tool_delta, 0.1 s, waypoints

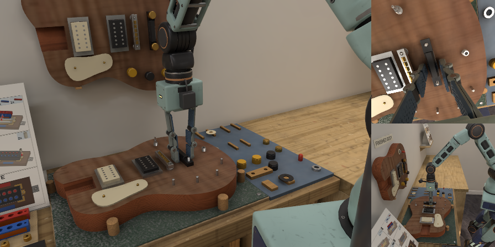R -24 335 676, -1 100 1, 89 0 45, 28. Base. Camera 412, -2 36 93, 100 5 0

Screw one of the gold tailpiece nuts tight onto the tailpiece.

R500502486500500501500 B501500500
